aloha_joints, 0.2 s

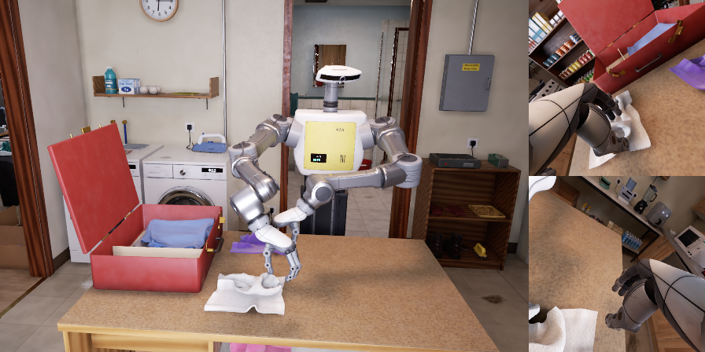R joints 76 33 -63 43 109 -65 -55, 821 -172 136, 0 0 -100, 31 95 0, 44, tips 14 21 134, 25 81 136, 7 81 136, -12 81 131. L joints 77 20 -75 84 81 -45 -3, 638 -178 135, 1 -5 -100, -17 98 -5, 44, tips 14 -21 134, 25 -81 136, 6 -81 135, -12 -82 131. Torso joints 742. Base. Camera 1920 -128 729, -96 -8 -27, -9 100 1
[1.352, 0.346, -1.316, 1.464, 1.411, -0.792, -0.047, 0.42, 0.014, -0.021, 0.134, 0.025, -0.081, 0.136, 0.006, -0.081, 0.135, -0.012, -0.082, 0.131, 1.325, 0.570, -1.105, 0.750, 1.907, -1.127, -0.968, 0.43, 0.014, 0.021, 0.134, 0.025, 0.081, 0.136, 0.007, 0.081, 0.136, -0.012, 0.081, 0.131, 0.742, 0.000, 0.000, 0.000]

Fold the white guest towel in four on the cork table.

[1.357, 0.350, -1.315, 1.468, 1.416, -0.795, -0.045, 0.42, 0.014, -0.021, 0.135, 0.025, -0.080, 0.136, 0.006, -0.081, 0.135, -0.012, -0.082, 0.131, 1.329, 0.572, -1.103, 0.753, 1.907, -1.132, -0.964, 0.43, 0.014, 0.021, 0.134, 0.025, 0.081, 0.136, 0.007, 0.081, 0.136, -0.012, 0.082, 0.131, 0.715, 0.000, 0.000, 0.000]
